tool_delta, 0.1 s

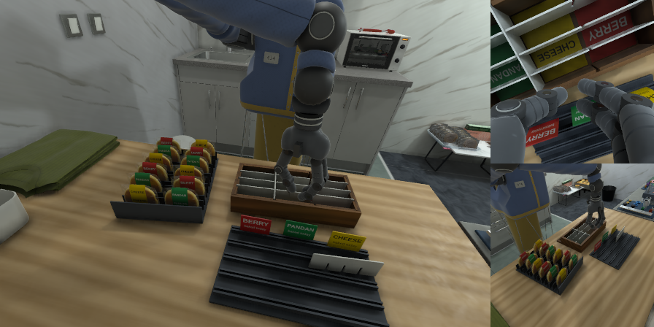R 159 386 449, 7 100 -3, 83 -7 -56, 12, tips 0 -18 177, 15 17 178, -15 17 178. Base. Camera 503, 3 57 82, 100 -5 0

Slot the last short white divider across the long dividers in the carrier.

R483538502499497530501t500500500i500500500m500500500 B500500500
